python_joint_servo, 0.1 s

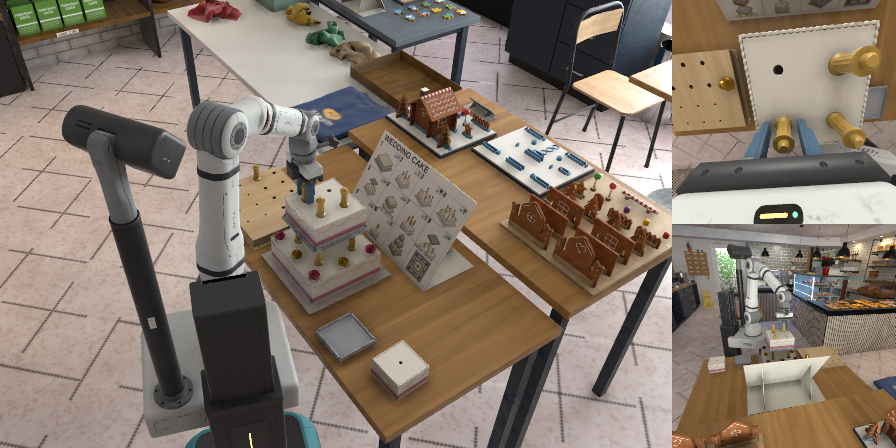R joints 41 2 121 0 56 30, 350 -254 263, 0 -1 -100, -95 -32 0, 38. Torso joints 495. Base. Camera -964 11 1330, 73 -19 -66, -25 -97 1
arm.servo_j([0.717, 0.039, 2.117, -0.008, 0.974, 0.532])
arm.gripper.move(0.038)
torso.move(0.495)
base.move(0.000, 0.000, 0.000)

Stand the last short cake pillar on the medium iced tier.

arm.servo_j([0.717, 0.025, 2.100, -0.007, 1.004, 0.531])
